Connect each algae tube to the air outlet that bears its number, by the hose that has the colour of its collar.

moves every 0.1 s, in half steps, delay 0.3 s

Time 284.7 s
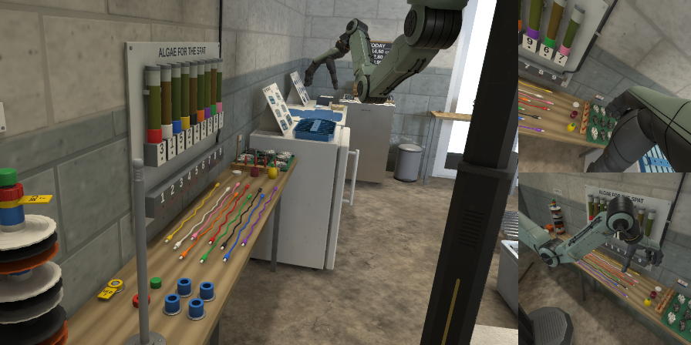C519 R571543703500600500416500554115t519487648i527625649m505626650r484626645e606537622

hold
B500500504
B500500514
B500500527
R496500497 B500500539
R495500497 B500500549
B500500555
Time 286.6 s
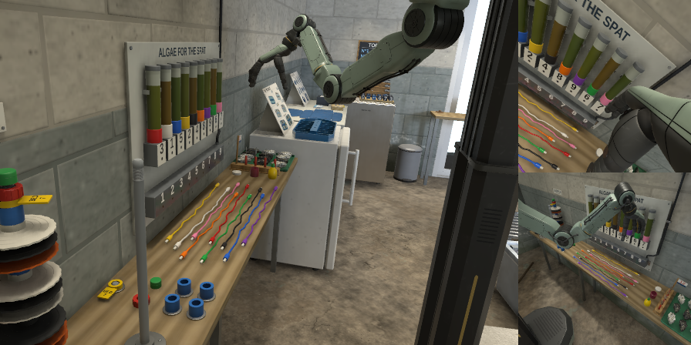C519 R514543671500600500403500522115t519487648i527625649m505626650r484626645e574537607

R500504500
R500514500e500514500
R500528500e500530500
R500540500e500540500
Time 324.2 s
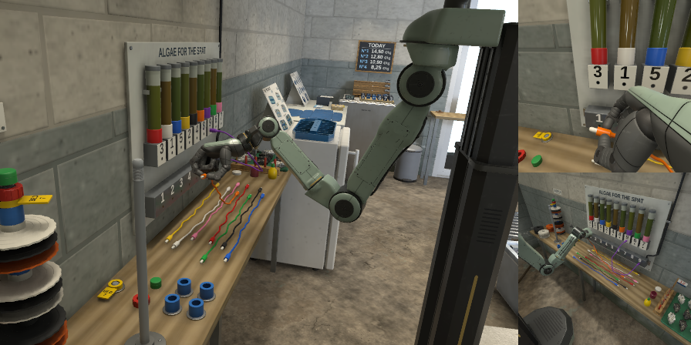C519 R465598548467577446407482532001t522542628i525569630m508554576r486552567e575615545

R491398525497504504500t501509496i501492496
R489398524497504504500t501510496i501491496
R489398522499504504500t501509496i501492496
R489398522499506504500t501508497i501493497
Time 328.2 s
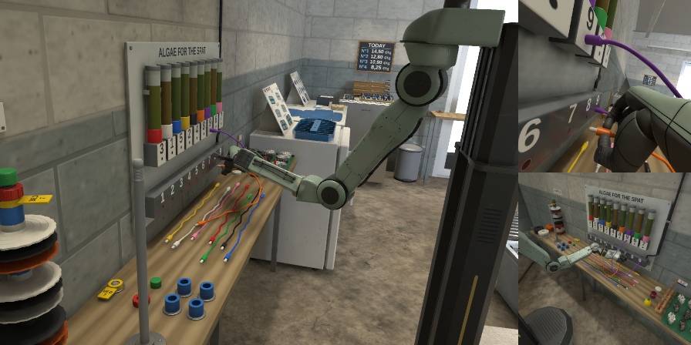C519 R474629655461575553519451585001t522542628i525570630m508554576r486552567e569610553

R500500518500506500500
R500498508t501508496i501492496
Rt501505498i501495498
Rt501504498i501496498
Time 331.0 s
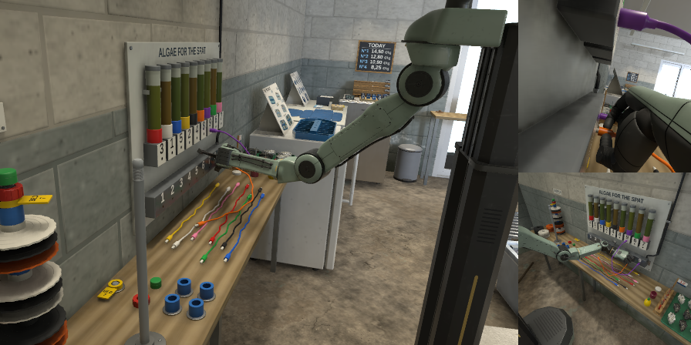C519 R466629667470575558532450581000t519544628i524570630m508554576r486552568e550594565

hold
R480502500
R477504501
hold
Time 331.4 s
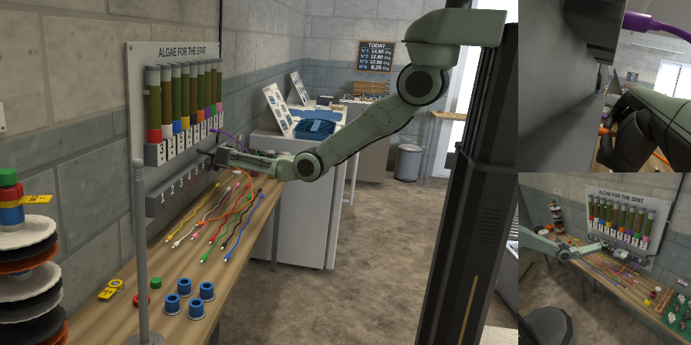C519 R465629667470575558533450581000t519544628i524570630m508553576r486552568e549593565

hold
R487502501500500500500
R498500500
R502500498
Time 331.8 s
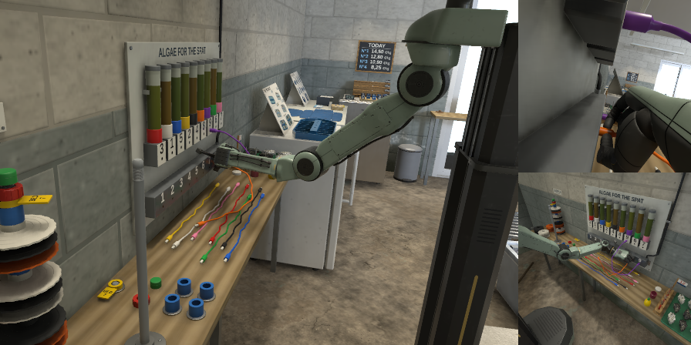C519 R465629667470575559533450580000t519544627i524570630m508554576r486552568e549592565

R503500496
hold
hold
R498500498t504518490i504482490
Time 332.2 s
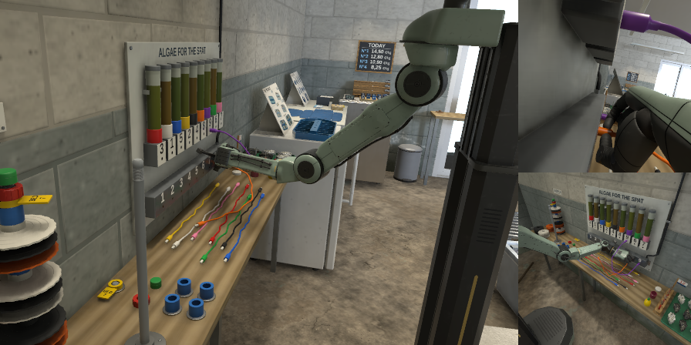C519 R466629667470575558533450581000t520544628i525570630m508553576r486552568e550594564

R498500498t501507497i501493497
R498500498t500499500i501500500
R500500498
R510492490500494500500t500499500i500500499
R522482482500488500500i499500499
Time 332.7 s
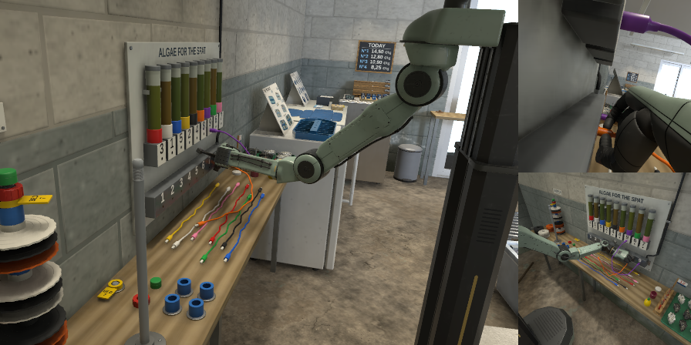C519 R466629666470575559532450581000t520543628i524571631m508553576r486552568e550594564

R528476471500484500500t500497500i499502499
R526476454502484500500t501493500i499506500m500499504r500498503
R515484436502486500500t501490500i499509500m500500507r500497507
R501496415500488500500t501492501i499508501m500500507r501497508
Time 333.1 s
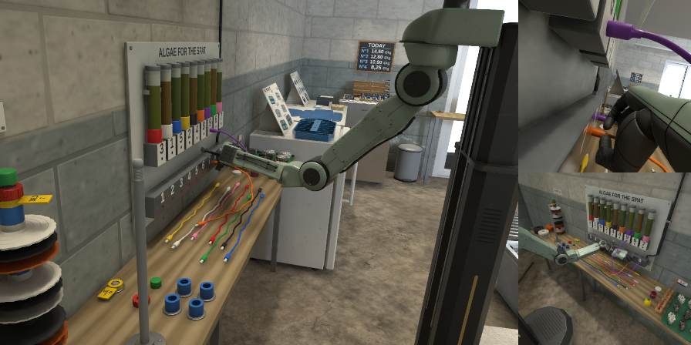C519 R469627664467576556528451583002t520542628i524572630m508554576r486552568e555599562

R494504401500488500500t501495500m500500507r500499507
R491506396500488500500t501498500i500502500m500499506r500500505
R491510396498486500500r500500503
R491514398492478498500m500500502
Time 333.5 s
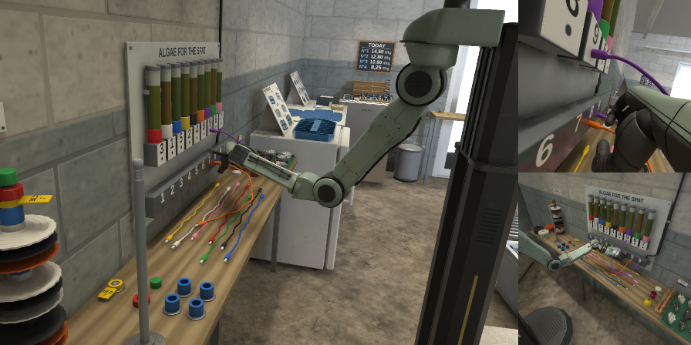C519 R471624647461575553519450585016t521532629i523581631m508553584r487548575e566609553

R491520408489472496500
R492524423487470495500
R493526437485468495500
R493526445483466494500
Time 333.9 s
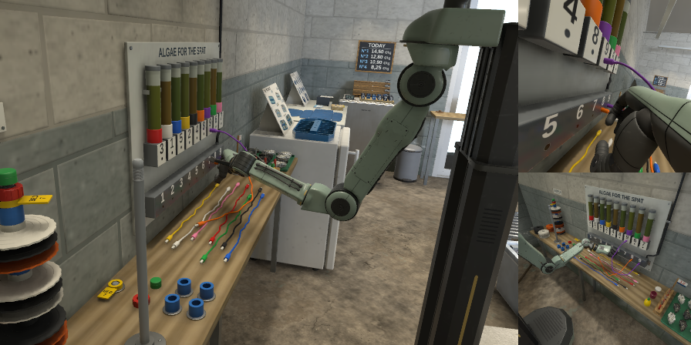C519 R469626625455577544506453588018t522530628i523582630m508552589r487548579e574615543

R494528450481466494500
R492528451481466494500
R492530449483466494500
R490528449483466494500
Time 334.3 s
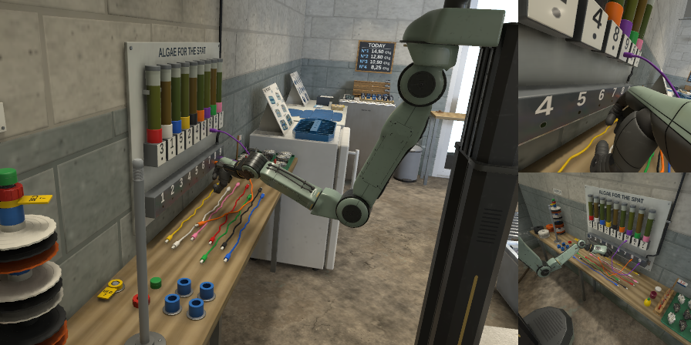C519 R467632610450583523482464591018t522530628i523582630m508552589r487548579e582618540

R492526451481466494500
R493524458481466494500
R493520464483466494500
R492516468483468494500
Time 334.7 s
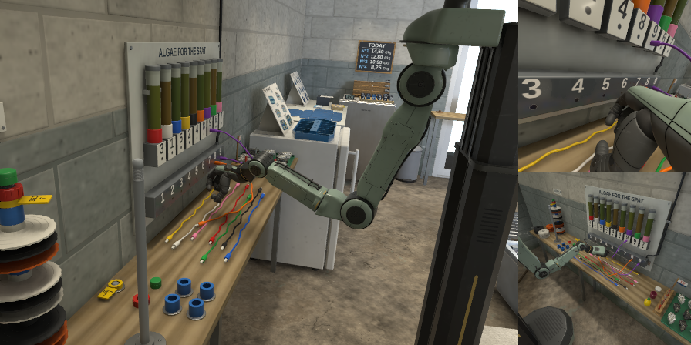C519 R465638597451587500458477588018t522530628i523582630m508552589r487548579e586619539

R490518471481468494500
R487522475483468494500
R484528478485470495500
R480536488489480496500
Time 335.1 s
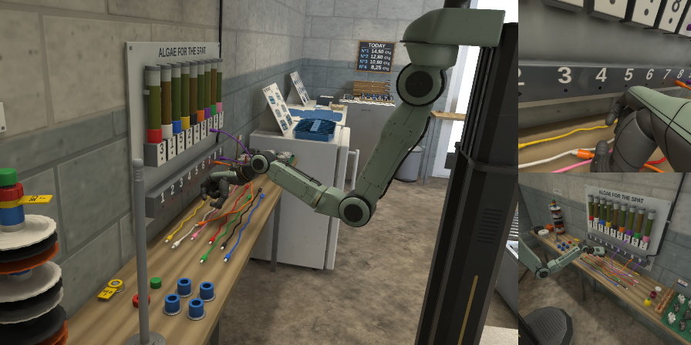C519 R464643587459587474434492575018t522530628i523582630m508552589r487548579e584618543

R480534496493490496500
R488518500
R498504502
hold
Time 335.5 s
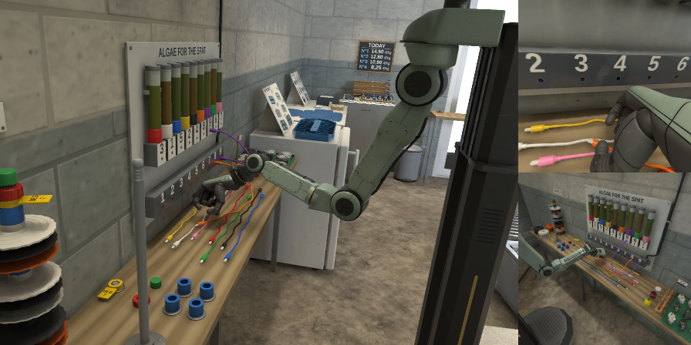C519 R461650583467586461423499564018t522530628i523582630m508552589r487548579e579616547

hold
R498518500500496500500t500503500i500497500
R498534498500494502500t500505500i500495500
R498540500500496502500
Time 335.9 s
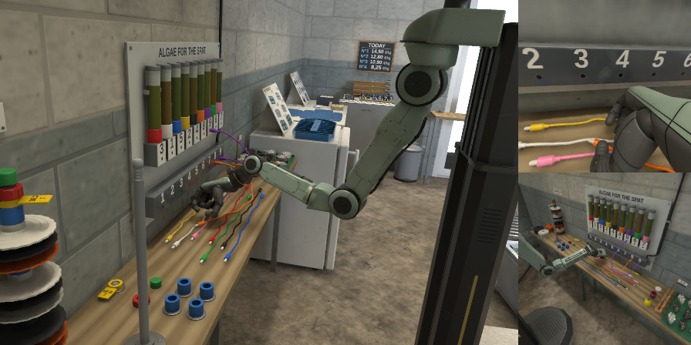C519 R460651583468586460422500563018t522530628i523582630m508552589r487548579e578615548

R500538500502496500500i500495500
R500528500i500495500
R500520500t500501500i500495500m499500501
R500512498t500502500i501495500
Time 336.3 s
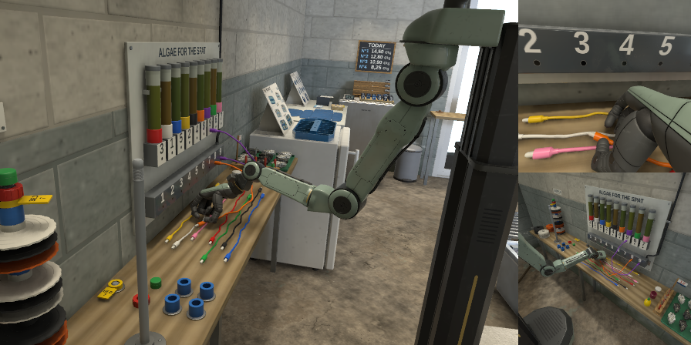C519 R459658583469586459420500560011t522535629i523578630m508552589r487548579e578615548

Rt500498501i501495500
Ri501495500
Ri500495500
Rt499501500i500499499
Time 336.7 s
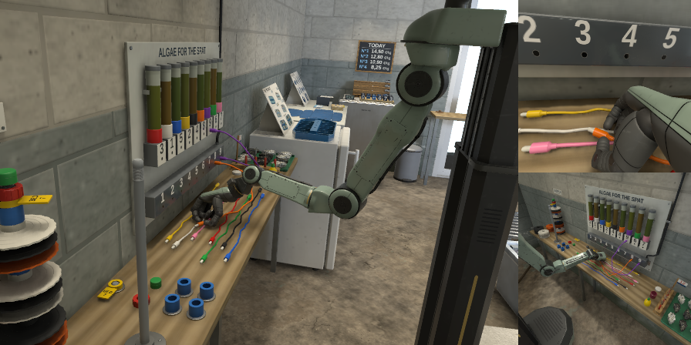C519 R460660583469586460420499560007t523536628i524572631m508552590r487548579e578615548

Rt499506499i500496497m501500497r500501498
Rt500509498i502493496m501500496r500500496
R500510498498500500500t500510497i502491496m500500496r500500496
Rt500509497m500500496r500500497
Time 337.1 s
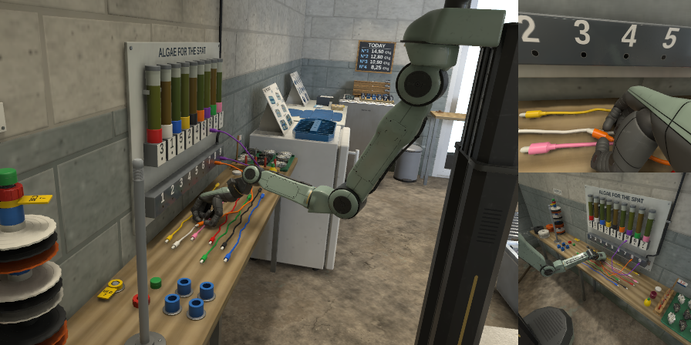C519 R459660583469586460420499560006t523535627i524570630m508552590r487548579e578615548

Ri501492496m500500496r500500497
Rt500509497m500500496r500500497
Rt500510497i501491496m500500496r500501497
Rm500500496r500501497
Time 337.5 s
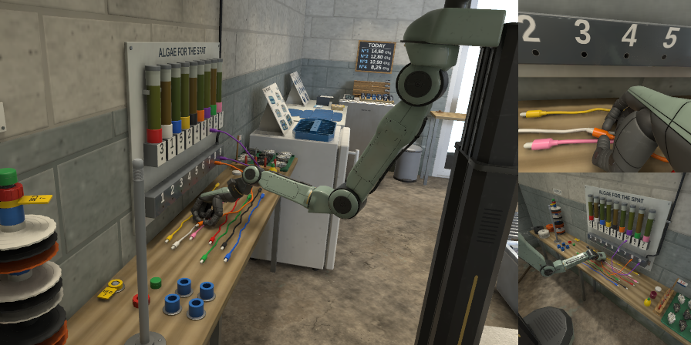C519 R459661583468586460420499560002t523539627i525567630m508552583r486549575e578615548

Rm500500496r500501497
Ri502490496m500501497r500501497
hold
Ri502490495m500501499r500501498
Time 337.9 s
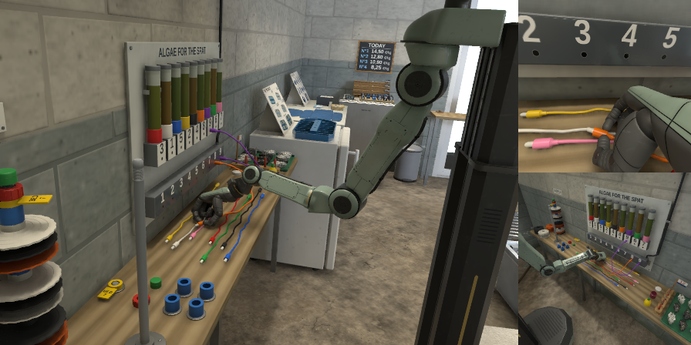C519 R459660583468586459420499560001t523539627i525567630m508552578r486550571e578615548

hold
hold
R505490497
R507468497
R507450504500506500500t500511496
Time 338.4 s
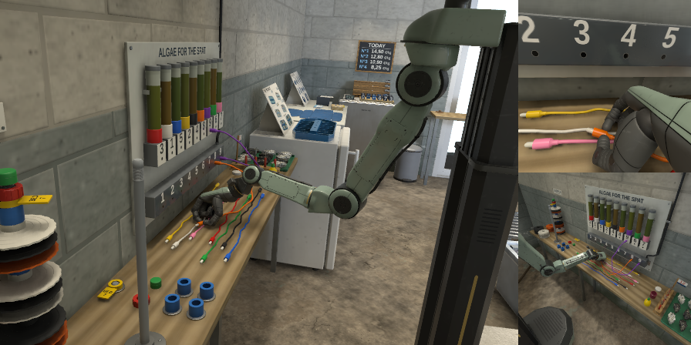C519 R459660583468586459420499560002t523539628i525567631m508554576r486552568e578615548

R512444509500512500500
R517434516500518498500
R519426524502526498500
R521420529502532498500
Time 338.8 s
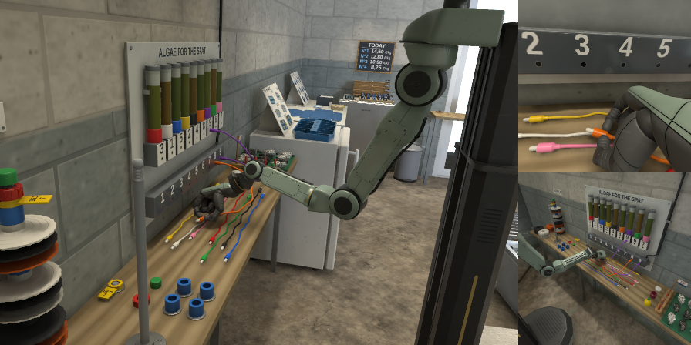C519 R461654583468586460421499561001t523540628i525567631m508554576r486552568e579616547

R522418531502536498500
R521416535502536498500
R521416537502536498500
R520414539504534499500
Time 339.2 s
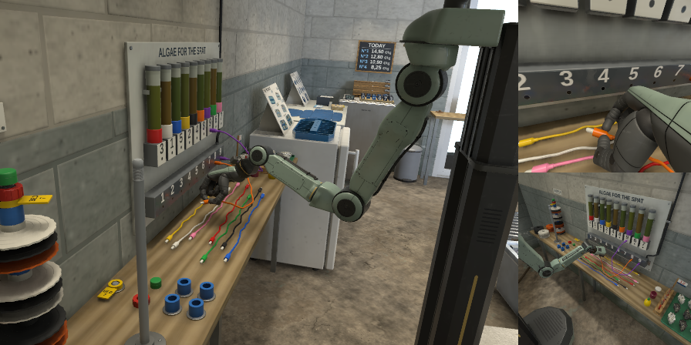C519 R465639589462586467434499575001t522540628i525567631m508554576r486552568e581617546

R520414539506534501500
R518416541506536501500
R517422544504536501500
R515430546502536498500
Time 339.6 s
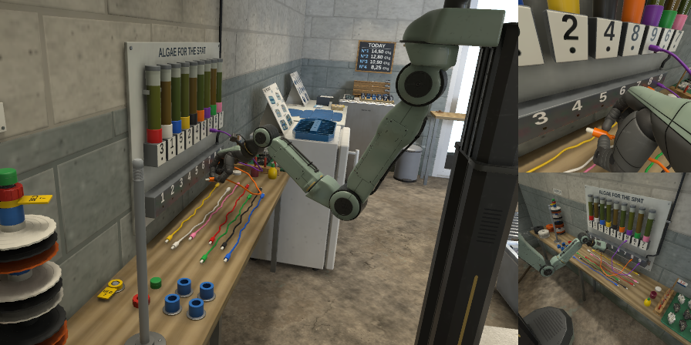C519 R470618598454587483460497591001t522540628i525567631m508554576r486552568e576615547

R513440546502536498500
R511446545502536498500
R511452545501536496500
R507458546499536496500
